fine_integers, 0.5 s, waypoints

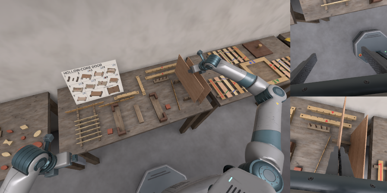R 768 -369 1109, 52 0 -85, 8 -100 5, 4. L 344 494 1167, 0 0 -100, 0 -100 0, 128. Base. Camera 187 181 1904, 49 -17 -85, -29 -96 2
76826,-36903,110894,29921,1430,8468,387,34415,49393,116709,31405,-13,-38,12800,0,0,0

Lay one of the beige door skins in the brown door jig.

70945,-24788,110914,24491,7771,11445,15,34428,49453,116673,31404,-10,-27,12800,-7,12,3
